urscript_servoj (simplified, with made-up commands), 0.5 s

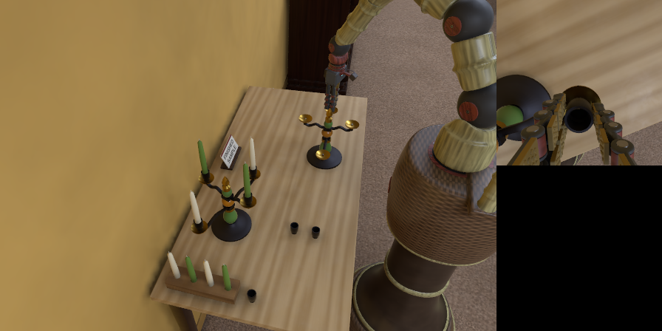R joints 42 35 31 81 0 33 -25, 485 -407 185, 0 0 -100, -29 -96 0, 29. Torso joints 419. Base. Camera 301 1000 1177, 28 -66 -70, -94 -35 -5
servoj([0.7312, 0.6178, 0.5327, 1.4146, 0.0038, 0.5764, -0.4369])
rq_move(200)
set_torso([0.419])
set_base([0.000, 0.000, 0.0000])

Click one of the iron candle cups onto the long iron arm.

servoj([0.7289, 0.6241, 0.5392, 1.4157, -0.0013, 0.5639, -0.4295])
rq_move(254)
set_base([0.000, 0.000, 0.0001])
